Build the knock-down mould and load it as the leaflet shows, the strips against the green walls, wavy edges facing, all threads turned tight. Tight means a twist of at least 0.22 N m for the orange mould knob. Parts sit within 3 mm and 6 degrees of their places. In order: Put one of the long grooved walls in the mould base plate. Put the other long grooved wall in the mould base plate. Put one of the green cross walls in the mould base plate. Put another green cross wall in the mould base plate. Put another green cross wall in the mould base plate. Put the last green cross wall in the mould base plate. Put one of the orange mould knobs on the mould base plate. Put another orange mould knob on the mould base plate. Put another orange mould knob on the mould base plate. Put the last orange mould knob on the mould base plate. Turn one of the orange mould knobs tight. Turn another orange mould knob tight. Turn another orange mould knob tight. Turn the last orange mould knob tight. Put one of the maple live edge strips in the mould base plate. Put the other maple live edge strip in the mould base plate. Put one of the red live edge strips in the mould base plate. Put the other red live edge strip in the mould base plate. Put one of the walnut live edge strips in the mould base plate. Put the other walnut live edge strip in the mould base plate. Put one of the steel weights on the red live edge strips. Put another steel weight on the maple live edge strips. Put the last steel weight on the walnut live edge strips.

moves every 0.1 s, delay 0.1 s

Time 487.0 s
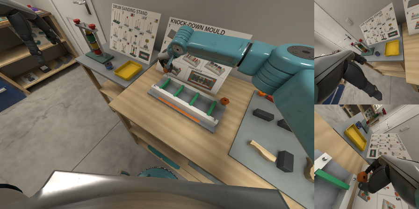C555 R516590373522596518437500578017t515524624i516567625m506545563e575538299 L418541332500600500517500402096t515512623i521394624m504394625e379543277

R502509504497500501500
R501510503
R501508501499500500500
R500506500
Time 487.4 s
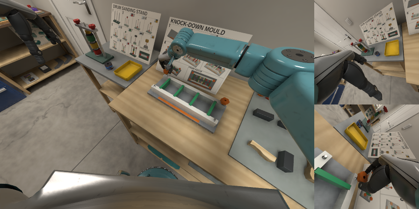C555 R516594374522596516437502578017t515524624i516567625m506545563e574539299 L418541332500600500517500402096t515512623i521394624m504394625e379543277

R500504500
R500504500
R500503500
R500502500
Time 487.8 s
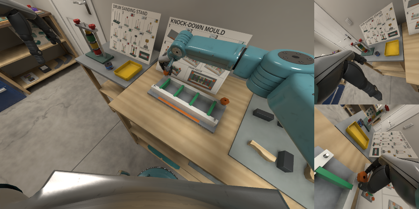C555 R516596374522596515437502578017t515524624i516567625m506545563e574541299 L418541332500600500517500402096t515512623i521394624m504394625e379543277

R500502500t503519495i502482494
hold
hold
hold
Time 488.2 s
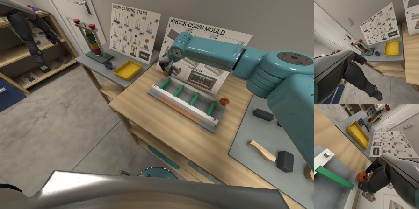C555 R516596374522596515437502577017t516523624i516567625m506545563e574541299 L418541332500600500517500402096t515512623i521394624m504394625e379543277

Rt502520494i502481494
hold
R499499500
Rt502520495
hold
Rt502519496i503482495
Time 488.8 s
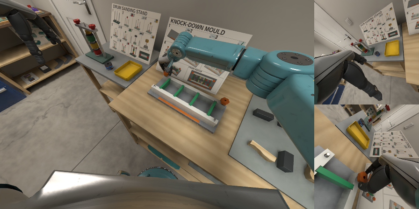C555 R516596374522596515437502577017t516523624i515567625m506545563e574541299 L418541332500600500517500402096t515512623i521394624m504394625e379543277

hold
Rt502514497i502487497
Rt500505499i500496499
R499499500t500499500i500501500
Rt500499500
R500499501t500499500i500502500
R500499500t500499500i500502500
R500498500t500495500i500507500m500500502
R500494500t500494500i500507500m500499506
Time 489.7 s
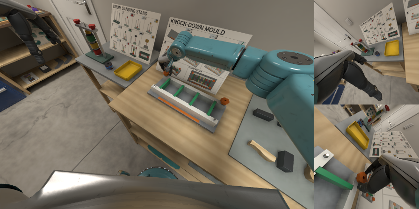C555 R516596374522596515437502577022t515520625i515569625m506545563e573541299 L418541332500600500517500402096t515512623i521394624m504394625e379543277

R500489500t500496500
R500485500t500499500i500503500m500500506
R501482500500501500500t500501500m500500506
R502476500500502500500
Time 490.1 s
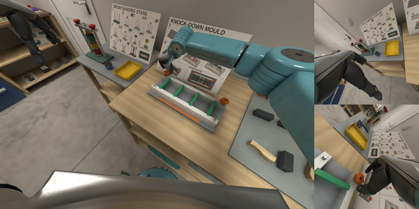C555 R516591374522596515437502577030t515515625i515576625m506544569e574539299 L418541332500600500517500402096t515512623i521394624m504394625e379543277

R504469500499504501500e502481500
R508461498499506501500m500500501e504476499
R514456497499508501500e510476496
R526454494499509502500e519476494
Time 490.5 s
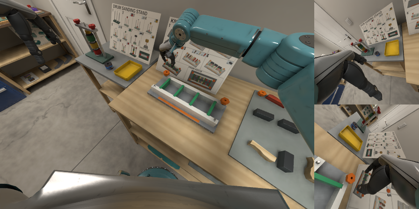C555 R518579374522597514441502581029t515516625i515577625m506544574e575532299 L418541332500600500517500402096t515512623i521394624m504394625e379543277

R538455492499511502500
R550461490499513502500
R557470488498514502500
R562479487498514503500e541489480
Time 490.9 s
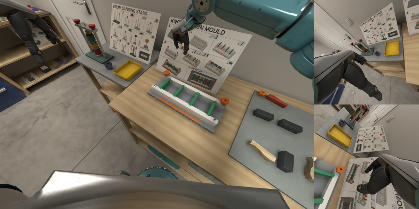C555 R533560371521597509455501589029t515516625i515577625m506544574e586522295 L418541332500600500517500402096t515512623i521394624m504394625e379543277

R564485487498515503500
R565492486499516503500
R565496486499516503500
R566499486499516503500
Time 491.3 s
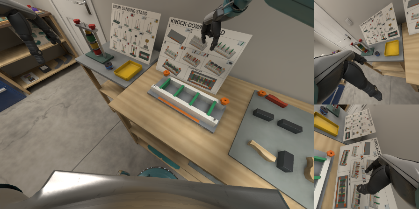C555 R559553364518598504475501597029t515516625i515577625m506544574e604520285 L418541332500600500517500402096t515512623i521394624m504394625e379543277

R567500486499517503500e532504471
R566500486500517503500e528503472
R566500486500517503500e525502471
R566502486500517503500
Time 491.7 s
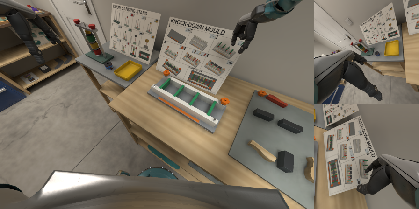C555 R587553358513599500499501600029t515516625i515577625m506544574e618522273 L417541332500600500517500402096t515512623i521394624m504394625e379543277

R566504485500516503500
R565510485500516503500
R563516486501516503500
R560524487501515503500
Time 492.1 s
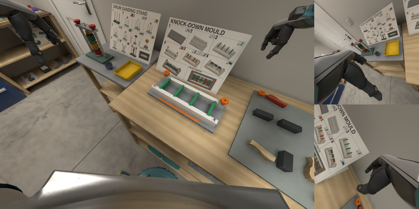C555 R615555352507600497523501597029t515516625i515577625m506544574e626525262 L418542332500600500517500402096t515512623i521394624m504394625e379543277

R557532488501514502500
R549542489501514502500
R540549491502513502500e507512485
R528551494502511501500
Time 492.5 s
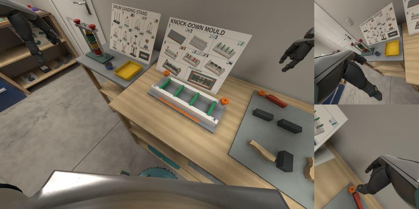C555 R639569346502600498544501590029t515516625i515577625m506544574e631531253 L418542332500600500517500402096t515512623i521394624m504394625e379543277

R518549496501509501500
R510545497501507501500
R505539498501506501500
R502530499501504500500
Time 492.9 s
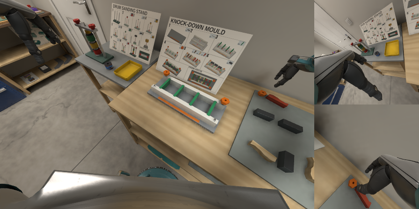C555 R647589344500600499556501583029t515516625i515577625m506544574e632536251 L418541332500600500517500402096t515512623i521394624m504394625e379543277

R500522500
R500513500500501500500
R500506500
hold
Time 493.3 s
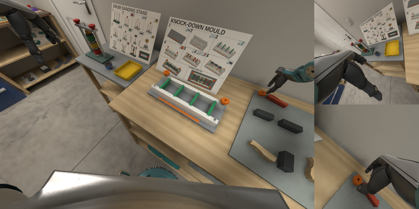C555 R648599344500600500559500581029t515516625i515577625m506544574e632539251 L418541332500600500517500402096t515512623i521394624m504394625e379543277

hold
hold
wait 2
R501511502500499500500
R502522504
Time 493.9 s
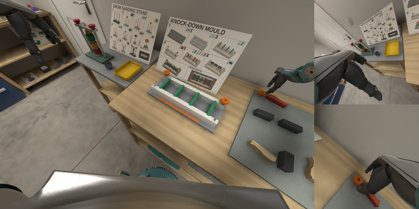C555 R648600344500600500559500581029t515516625i515577625m506544574e632539252 L418541332500600500517500402096t515512623i521394624m504394625e379543277

R502525503
R501520501
R500511500
hold
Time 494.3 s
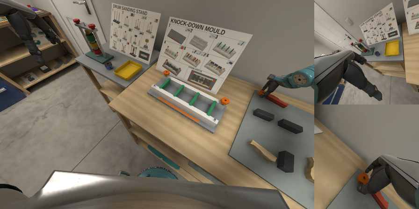C555 R649609345500600500559500581029t515516625i515577625m506544574e631542254 L418541332500600500517500402096t515512623i521394624m504394625e379543277

hold
Rt500503500i500497500
Rt500505500i500495500
Rt500505500i500494500
Rt500505500i500494500
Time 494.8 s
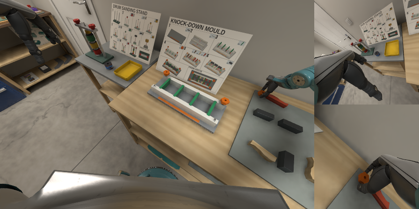C555 R649609345500600500559500581024t515519625i515574626m506544574e630543254 L418541332500600500517500402096t515512623i521394624m504394625e379543277

Rt500505500i500494500
Ri500496500
Rt500507498i501492498
Rt501521494i503478493m500500497
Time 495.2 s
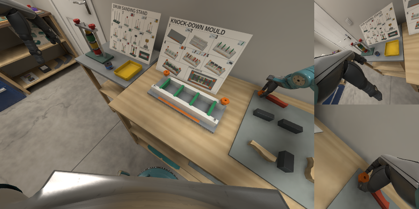C555 R649609345500600500559500581019t515522625i515570626m506544574e630542254 L418541332500600500517500402096t515512623i521394624m504394625e379543277

R500499500t503530489i505470488
R500494500t503528491i505473490m500500497
R500487500t503528491i504472490m500500497
R500484500t504529491i501471489m500500497e501491498
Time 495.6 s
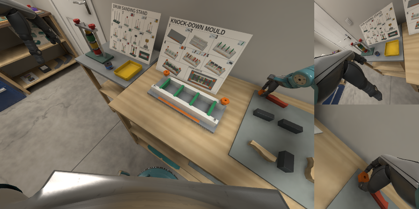C555 R649607345500600500559500581016t514525624i520568625m506544570e631542254 L418541332500600500517500402096t515512623i521394624m504394625e379543277

R499484500m500500497
R499480500500499500500t507527491i501473490m500500497
R499475500t506524493i503477493m500500497
R496467500500498500500t504520494i502481494m500500497
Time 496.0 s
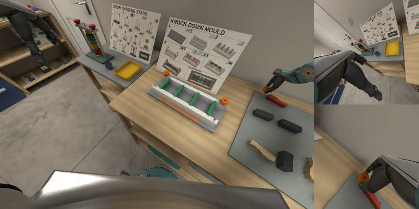C555 R649600345500600500558500581017t515524624i516568625m506544567e631539253 L418542332500600500517500402096t515512623i521394624m504394625e379543277

R491460500500497500500t503518495i501482495m500500497
R481456501500497500500t502516496i502484496m500501498
R470455502500496500500t501515497i502486497
R456461502500495500500t501514497m500501499
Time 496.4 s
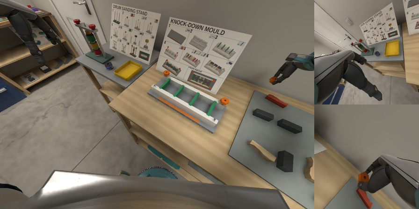C555 R643583345500600500555500584018t517524624i514568625m506544563e632535251 L418541332500600500517500402096t515512623i521394624m504394625e379543277

R445471502500495500500e497489507
R437483502499495500500t500513497i502487496e494490514
R434491503499494500500i502487497e492494518
R433497503499493500500t500512497i502488497e490497521
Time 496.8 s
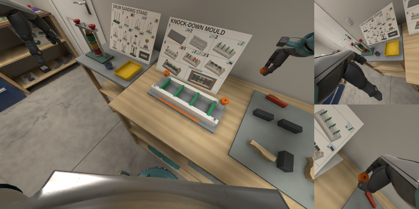C555 R619572346500600500548500588018t516523624i515568625m506545562e631531254 L418541332500600500517500402096t515512623i521394624m504394625e379543277

R433500502500493501500t501515496i503485496e488497523
R433501502500494501500e485496526
R433500502500493500500t501518496i502482495e481495529
R432500503499493500500t502521495i503479494e477495532
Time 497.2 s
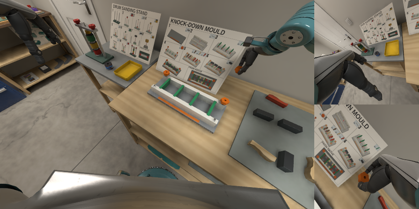C555 R590571347500600501540499592018t516523624i516568625m506545562e626529264 L418541332500600500517500402096t515512623i521394624m504394625e379543277

R432500503499493501500t502522494i503478493e473497534
R433501503500493501500i503479493e470497533
R433500503500493501500t501519495i502481494e465496533
R433500502500493500500e461495532
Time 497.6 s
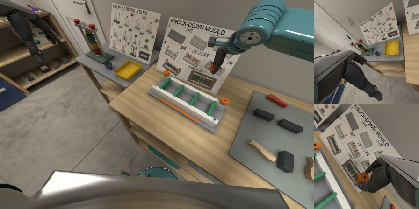C555 R562572349500600500530500595018t516524624i515568625m506545562e615528278 L418541332500600500517500402096t515512623i521394624m504394625e379543277

R433500502500493500500t501518495i503483495e458496530
R433500503500494500500e454497528
R433501502500494501500t501517496e451499525
R434503502501494501500e450501521
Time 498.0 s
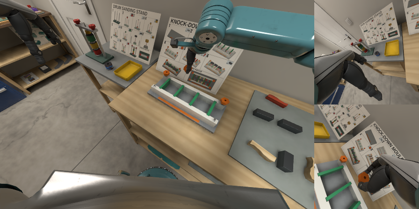C555 R533572350500600500521500598018t516523624i515568625m506545562e596526291 L418541332500600500517500402096t515512623i521394624m504394625e379543277

R436507502501495501500e449503517
R443514502500495500500e452506513
R451520502500496500500
R465526501501497500500
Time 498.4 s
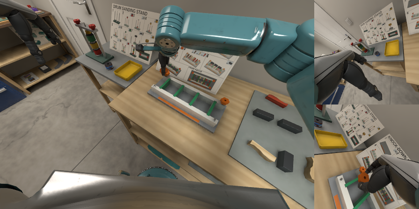C555 R507576351500600500513500599018t515523624i515568625m506545562e575527299 L418541332500600500517500402096t515512623i521394624m504394625e379543277

R477528501501497501500t502518495
R489526500
R496522500
R499515500
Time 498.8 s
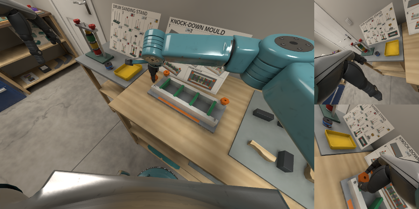C555 R499587351500600500510500599018t516523624i515568625m506545562e565534300 L418541332500600500517500402096t515512623i521394624m504394625e379543277

R500509500t502520495i503481494
hold
hold
Rt502521495
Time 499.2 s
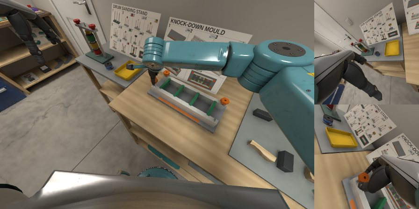C555 R498590351500600500510500599018t516523624i516568625m506545562e565536301 L418541332500600500517500402096t515512623i521394624m504394625e379543277

Ri502480494
hold
hold
R500505501500500498500t502518495i503483495
R501511502t502517496i503484496
